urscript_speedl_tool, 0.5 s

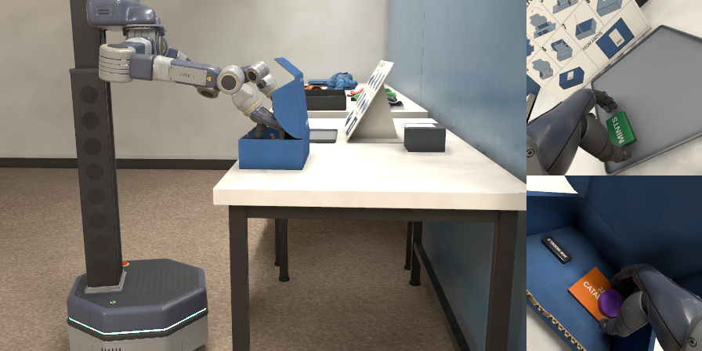R 24 281 1562, 0 100 0, 99 0 11, 62, tips 15 8 124, 24 85 126, 6 85 125, -10 41 66, -21 39 59. L 90 286 2166, 0 100 0, -99 0 13, 73, tips 15 -2 124, 23 -90 125, 6 -90 125, -10 -41 63, -22 -40 57. Base. Camera 1090, 0 21 98, 100 1 0

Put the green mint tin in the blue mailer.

speedl(in_tool([0.000, 0.000, 0.000, 0.00, 0.00, 0.00]), a=5) # right
rq_move(90) # right
set_thumb([0.000, 0.000, 0.000]) # right
set_index([0.000, 0.000, 0.000]) # right
set_middle([0.000, 0.000, 0.000]) # right
set_ring([0.000, 0.000, 0.000]) # right
set_little([0.000, 0.000, 0.000]) # right
speedl(in_tool([-0.001, 0.009, 0.011, 0.00, 0.00, 0.00]), a=5) # left
rq_move(89) # left
set_thumb([-0.001, -0.018, 0.000]) # left
set_index([0.000, 0.018, 0.000]) # left
set_middle([0.000, 0.015, 0.000]) # left
set_ring([0.000, 0.004, 0.007]) # left
set_little([0.002, 0.003, 0.004]) # left
set_base([0.000, 0.000, 0.000])
